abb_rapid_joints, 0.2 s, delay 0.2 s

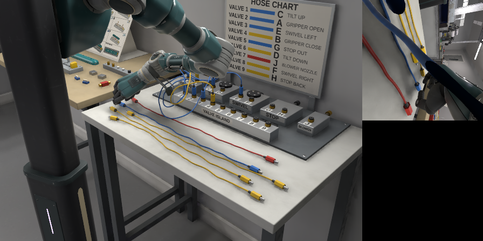R joints 46 23 -83 82 -72 55 38, 393 129 18, 22 65 -73, -95 31 -1, 10, tips 17 29 106, 18 65 108, 6 43 74, -10 40 66, -22 39 59. Torso joints 840. Base. Camera -656 -643 600, 79 39 -46, 43 -90 -2
MoveAbsJ [46.5,23.0,-83.4,81.7,-71.7,54.6,37.7], vmax, fine, tool0;
g_MoveTo 10.1;
Set_thumb [17.5,29.0,106.3];
Set_index [17.5,64.8,107.6];
Set_middle [6.4,43.4,74.3];
Set_ring [-10.1,40.1,66.2];
Set_little [-21.7,39.3,59.3];
Set_torso [839.7];
Set_base [0.0,0.0,0.0];

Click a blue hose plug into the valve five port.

MoveAbsJ [45.5,22.3,-83.4,79.7,-71.6,54.5,35.8], vmax, fine, tool0;
Set_thumb [17.3,29.2,106.3];
Set_index [17.1,64.9,107.6];
Set_middle [6.3,43.5,74.4];
Set_ring [-10.1,40.5,65.6];
Set_little [-21.5,39.3,59.3];
